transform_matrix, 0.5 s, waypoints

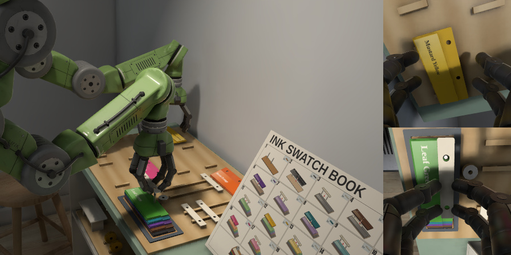R 386 -107 818, 0 0 -100, 100 0 0, 10, tips 19 -13 145, 18 13 145, -18 13 146, -18 -14 145. L 615 258 797, -1 0 -100, -96 28 1, 68, tips 18 42 146, 18 -42 146, -18 -42 146, -18 42 146. Base. Camera -12 -978 1368, 46 80 -38, 88 -48 5
right matrix: -0.003 1.000 -0.002 0.386 1.000 0.003 -0.001 -0.107 -0.001 -0.002 -1.000 0.818; gripper: 0.010; thumb: 0.019 -0.013 0.145; index: 0.018 0.013 0.145; middle: -0.018 0.013 0.146; ring: -0.018 -0.014 0.145
left matrix: -0.276 -0.961 -0.010 0.615 -0.961 0.276 -0.003 0.258 0.006 0.008 -1.000 0.797; gripper: 0.068; thumb: 0.018 0.042 0.146; index: 0.018 -0.042 0.146; middle: -0.018 -0.042 0.146; ring: -0.018 0.042 0.146
base: 0.000 0.000 0.000

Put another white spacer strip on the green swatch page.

right matrix: -0.002 1.000 -0.003 0.386 1.000 0.002 -0.001 -0.107 -0.001 -0.003 -1.000 0.818; gripper: 0.000; thumb: 0.019 0.010 0.132; index: 0.018 -0.021 0.125; middle: -0.018 -0.023 0.123; ring: -0.018 0.021 0.124
left matrix: 0.014 -1.000 0.005 0.628 -1.000 -0.014 -0.001 0.274 0.001 -0.005 -1.000 0.794; thumb: 0.018 0.042 0.147; index: 0.018 -0.043 0.146; middle: -0.018 -0.043 0.146
